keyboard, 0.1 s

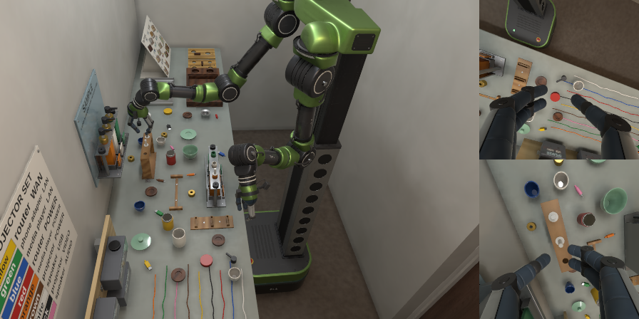R -382 1057 1265, 6 100 0, 100 -5 -6, 26, tips 0 -22 145, 12 21 147, -12 21 146. L 90 1012 780, 0 100 0, 37 0 -93, 36, tips 0 27 145, 12 -26 147, -12 -26 147. Base. Camera 1288, 5 69 72, 100 -7 0

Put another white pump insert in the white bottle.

R> f4
